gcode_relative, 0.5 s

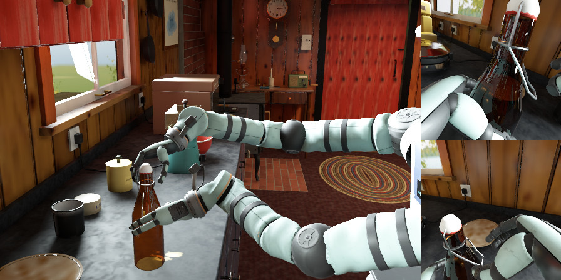R 690 -111 195, -5 72 -69, 100 7 0, 40, tips 13 13 104, 18 65 105, 3 66 105. L 688 -61 106, 74 -41 -54, -48 -87 0, 65, tips 13 1 104, 18 -78 106, 4 -77 105. Camera 433 830 543, 11 -96 -25, -99 -12 0

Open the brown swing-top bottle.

T1 G91 G1 X-1.3 Y3.7 Z-3.6
T2 G91 G1 X-1.0 Y-0.4 Z0.1 A0.1 B0.3 C-8.3 S46.2
T2 M100 (thumb) 2.7 -30.2 -9.6
T2 M100 (index) -1.0 19.0 -3.4
T2 M100 (middle) 0.0 13.2 -1.7
